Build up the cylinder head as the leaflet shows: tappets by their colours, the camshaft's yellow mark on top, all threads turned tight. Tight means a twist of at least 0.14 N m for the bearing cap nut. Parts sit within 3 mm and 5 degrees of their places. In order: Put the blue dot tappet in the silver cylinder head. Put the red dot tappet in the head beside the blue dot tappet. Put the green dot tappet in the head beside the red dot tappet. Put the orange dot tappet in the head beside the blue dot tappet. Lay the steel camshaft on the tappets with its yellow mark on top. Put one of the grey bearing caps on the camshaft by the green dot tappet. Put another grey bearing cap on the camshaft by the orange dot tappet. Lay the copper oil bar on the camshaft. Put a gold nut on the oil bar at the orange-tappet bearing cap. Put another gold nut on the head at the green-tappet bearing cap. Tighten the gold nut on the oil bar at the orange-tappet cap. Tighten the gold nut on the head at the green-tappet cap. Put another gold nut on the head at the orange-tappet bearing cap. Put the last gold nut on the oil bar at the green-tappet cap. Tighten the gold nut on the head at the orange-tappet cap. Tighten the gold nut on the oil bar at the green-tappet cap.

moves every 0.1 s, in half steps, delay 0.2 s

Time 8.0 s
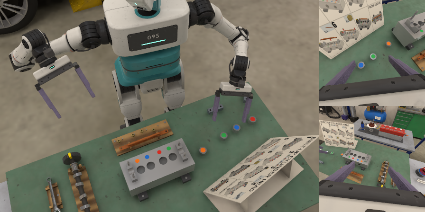C557 R424739404545568442419504441128e354751471 L576814428489583445401486498128e597788533

L527508516507496489500e498500504
L519504511504498494500e500500502
L508504505502498496500e500500502
L502502502
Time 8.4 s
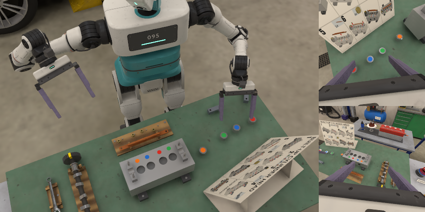C557 R424739404545568442419504441128e355750471 L585817433501586449400498494128e596788535

hold
hold
L500508496500500500460
L501520490500500500460
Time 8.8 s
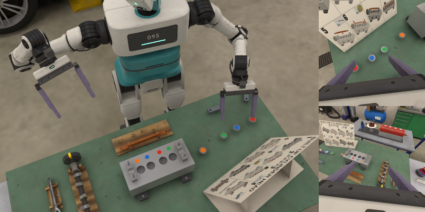C557 R424739404545568442419504441128e355751471 L586817433504587450400500493128e596788535

L503534482500502500460
L502542478500502500460
L502542478500500500460
L502536480500500500466
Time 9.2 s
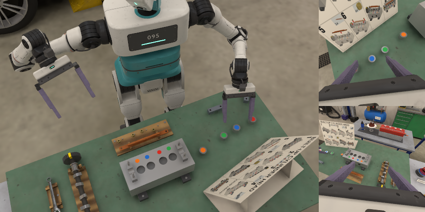C557 R424739404545568442419504441128e355751471 L586821431503587450400500493096e595789535

L501524484
L499514490
L500508496
hold
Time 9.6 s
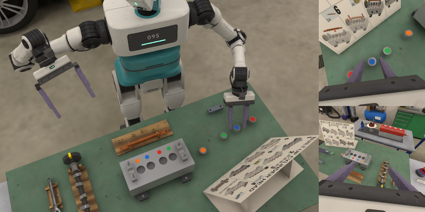C557 R424739404545568442419504441128e355751471 L587829427503587451400500494055e594791532

hold
hold
L500500500500498500460
L500500500500498500460
L500500500500500500460
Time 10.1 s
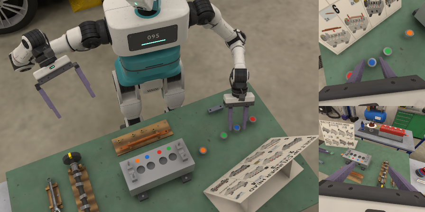C557 R424739404545568442419504441128e355751471 L587830426503587450400500494054e593791532

hold
L500500500500500500460
L500500500500500500490
L500496500500500500490
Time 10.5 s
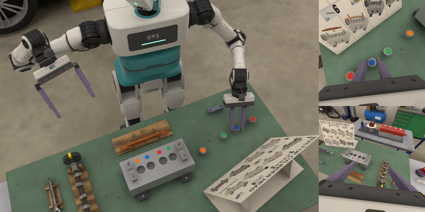C557 R424739404545568442419504441128e355751471 L587830426503587450400500493034e593792532

L498488500500500500490
L490472495500502500500
L477454486500506500500
L456442477500508500500
